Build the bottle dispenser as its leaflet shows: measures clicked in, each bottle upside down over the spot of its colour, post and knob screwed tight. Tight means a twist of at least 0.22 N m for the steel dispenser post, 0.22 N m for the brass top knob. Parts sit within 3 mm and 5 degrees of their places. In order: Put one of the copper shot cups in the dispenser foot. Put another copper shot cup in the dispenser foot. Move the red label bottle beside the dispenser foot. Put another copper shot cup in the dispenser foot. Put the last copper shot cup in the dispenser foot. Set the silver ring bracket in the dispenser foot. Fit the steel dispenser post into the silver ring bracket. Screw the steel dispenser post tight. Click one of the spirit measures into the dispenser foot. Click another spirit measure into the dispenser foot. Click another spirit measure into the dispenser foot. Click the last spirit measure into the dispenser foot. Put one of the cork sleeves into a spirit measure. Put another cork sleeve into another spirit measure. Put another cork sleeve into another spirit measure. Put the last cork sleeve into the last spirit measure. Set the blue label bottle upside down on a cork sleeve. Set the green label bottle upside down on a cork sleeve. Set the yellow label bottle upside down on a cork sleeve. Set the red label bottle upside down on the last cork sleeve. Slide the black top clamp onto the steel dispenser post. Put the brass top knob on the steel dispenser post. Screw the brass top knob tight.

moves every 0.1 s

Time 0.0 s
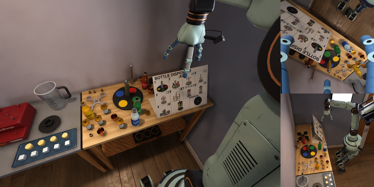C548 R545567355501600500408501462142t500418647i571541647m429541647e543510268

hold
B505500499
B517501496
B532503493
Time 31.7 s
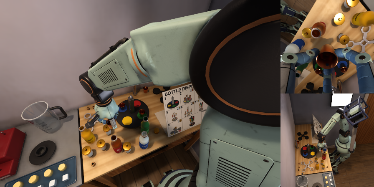C548 R466622320499600500453500588035t500473646i523513646m479512646e526514275

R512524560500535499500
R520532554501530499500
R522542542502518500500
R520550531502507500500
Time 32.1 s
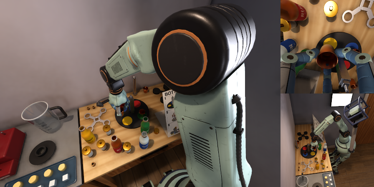C548 R474635342500600499492501600035t500473646i523513646m479512646e520522290

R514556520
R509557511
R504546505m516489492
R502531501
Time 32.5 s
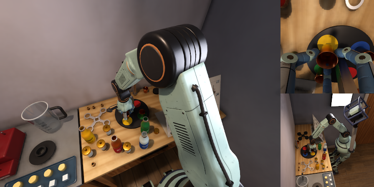C548 R478657348500600499493501600035t500473646i523513646m479512646e514531301

R501515500
hold
Rt500511496i487493495m513490494
Rt500509496i490495496m510491495
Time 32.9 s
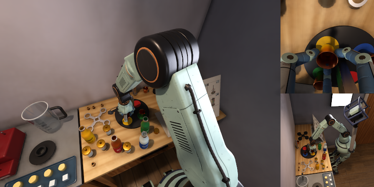C548 R478661349500600500493500600035t500473646i523513646m479512646e512533303

R500501500
R500506500499500500500i490494496m511492495
R501511501t500510497
R501511501
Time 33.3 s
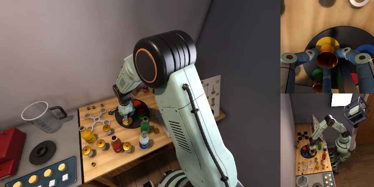C548 R478664349500600499493501600036t500472646i522513646m479512647e512534305

R500508500
R500504500
hold
hold
hold
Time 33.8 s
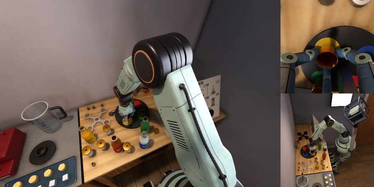C548 R479666349500600499493501600037t500472646i523513646m478512647e511536306

Rt500505498i495497498m506496498
Rt500499500i499500500m501500500
R500499500t500498500i502501500m498501500
R500498500t500496500i504502500m496502500
Rt500490500i509505500m489507499
R500497500
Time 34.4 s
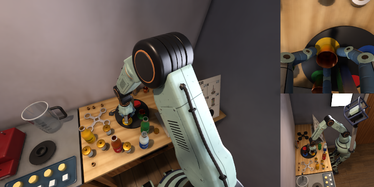C548 R479665349500600499493501600051t500464647i529516646m472516647e511535305

R500490500t500495500m493505500
R501480500
R506464501
R512450503
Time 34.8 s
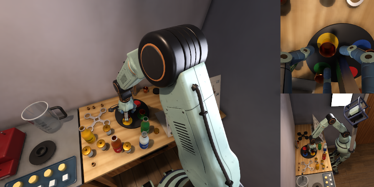C548 R480653349500600500493500600060t500462647i532519646m467519647e515530301

R522444505
R530446507500499500500
R538450509501497501500
R544455513502495501500
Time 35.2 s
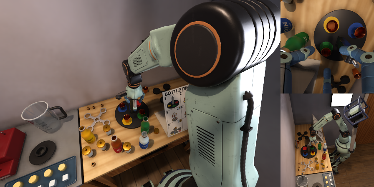C548 R494630353498600501490499600060t500462647i532519646m467519647e527519290

R545460520502494500500
R543463530503494500500
R536470541503494500500
R528478550503495500500
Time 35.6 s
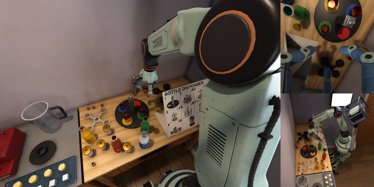C547 R511615367497600505481494598060t500462647i532519646m467519647e535516287

R519493558503495500500
R511506562504494500500
R503519561504494500500
R498529558504494500500
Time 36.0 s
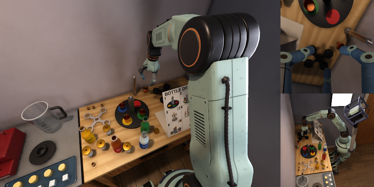C548 R516619393496600509473491596060t500462647i532519646m467519647e534526304

R495537555505494500500
R493542550505495501500
R493549543504495501500
R494556536504496500500
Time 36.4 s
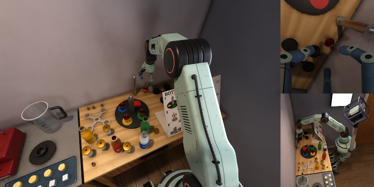C548 R513638413494599513466486593060t500462647i532519646m467519647e532544323

R495558525503498500500
R497556515
R498544508
R499528503
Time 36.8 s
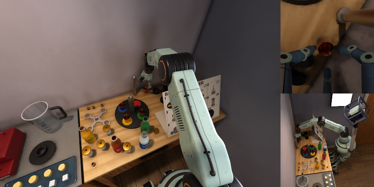C548 R513658419494599514465485592060t500462647i532519646m467519647e530560332

R499513500
R499505499
hold
hold
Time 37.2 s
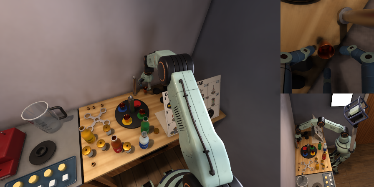C548 R512660419494599515465484592060t500462647i532519646m467519647e530561333

R500509500
R500519499
R500520499
R499515500
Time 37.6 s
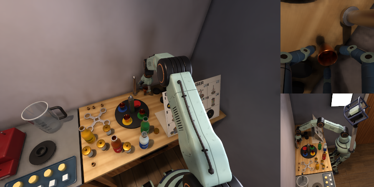C548 R512667419494599515465484592060t500462647i532519646m467519647e530564334

R500508500
hold
R500500500
hold
Rt500505500i496498500m504497500
hold
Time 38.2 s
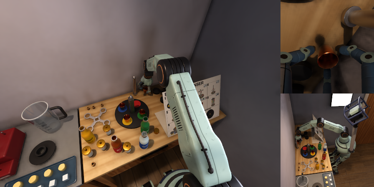C548 R512668419494599515465484592058t500463647i532518646m468519647e529565335

Rt500505500m505497500
Rt500505500i496498500m505498500
Rt500505500i496498500m505498500
Rt500505500m505497500
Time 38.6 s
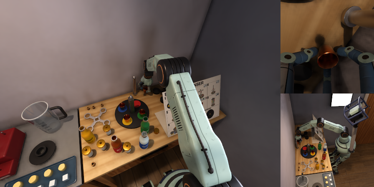C548 R512668419494599515465484592045t500470646i527516646m474515647e529565335

Rt500505500i497498500m504497500
Rt500505500i497498500m504497500
Rt500502500i496498500m501500500
Rt500503499i497498499m504498498
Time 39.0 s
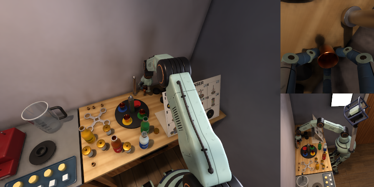C548 R512668419494599515465484592039t500473647i524515647m476514647e529565335

Rt500507497i491495496m511494495
Rt500512495i486492494m516491493
R500498500t500509496i489494495m512493495
R500489499500498500500i490494496m511493496
